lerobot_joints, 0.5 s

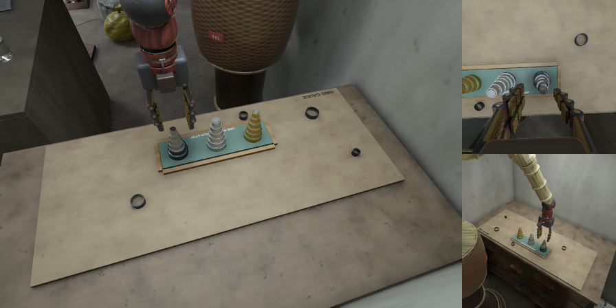R joints -13 25 39 85 0 30 -34, 586 126 155, 1 0 -100, 73 -68 1, 58. Torso joints 415. Camera 887 446 635, -50 -27 -83, -51 86 3
{"j1.pos": -12.7, "j2.pos": 24.7, "j3.pos": 39.3, "j4.pos": 85.1, "j5.pos": 0.1, "j6.pos": 30.0, "j7.pos": -34.3, "grip.pos": 44, "t1.pos": 414.7}

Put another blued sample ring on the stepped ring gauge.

{"j1.pos": -22.3, "j2.pos": 16.0, "j3.pos": 41.8, "j4.pos": 94.5, "j5.pos": -0.1, "j6.pos": 27.3, "j7.pos": -24.6, "grip.pos": 44, "t1.pos": 414.6}
